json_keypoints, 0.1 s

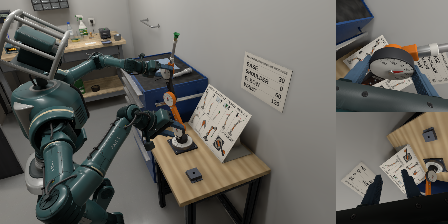R 433 -346 402, 79 9 -61, -59 41 -70, 40. L 614 135 425, 93 -2 -36, 24 -72 65, 81. Base. Camera 140 -966 904, 33 78 -52, 91 -42 -5
{"right": {"points": [338.1, -356.5, 474.8, 450.4, -358.3, 422.9, 415.1, -333.8, 380.6]}, "left": {"points": [502.2, 137.0, 468.2, 625.9, 98.3, 457.7, 602.3, 170.9, 392.3]}, "base": [0.0, 0.0, 0.000]}

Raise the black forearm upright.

{"right": {"points": [338.1, -356.6, 474.7, 450.4, -358.5, 422.8, 415.0, -333.9, 380.5]}, "left": {"points": [523.9, 154.9, 468.2, 639.6, 102.3, 455.0, 629.2, 167.6, 396.9]}, "base": [0.0, -0.1, 0.000]}
